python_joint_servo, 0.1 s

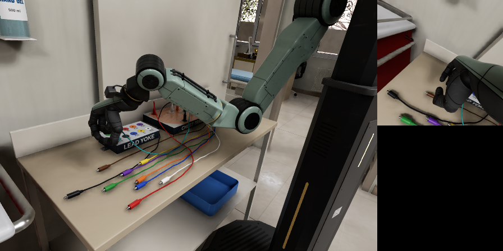R joints -83 26 94 -28 -92 60, 236 628 93, -7 20 -98, 95 33 0, 9, tips 22 37 128, 24 76 130, 8 52 89, -13 48 80. Torso joints 608. Base. Camera -378 748 424, 76 -51 -40, -52 -85 9
arm.servo_j([-1.452, 0.458, 1.640, -0.486, -1.608, 1.050])
arm.gripper.move(0.009)
arm.move_thumb(0.022, 0.037, 0.128)
arm.move_index(0.024, 0.076, 0.130)
arm.move_middle(0.008, 0.052, 0.089)
arm.move_ring(-0.013, 0.048, 0.080)
torso.move(0.608)
base.move(0.000, 0.000, 0.000)

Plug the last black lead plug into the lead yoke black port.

arm.servo_j([-1.455, 0.422, 1.566, -0.492, -1.507, 1.093])
arm.move_thumb(0.022, 0.037, 0.129)
arm.move_index(0.024, 0.075, 0.131)
arm.move_middle(0.008, 0.052, 0.090)
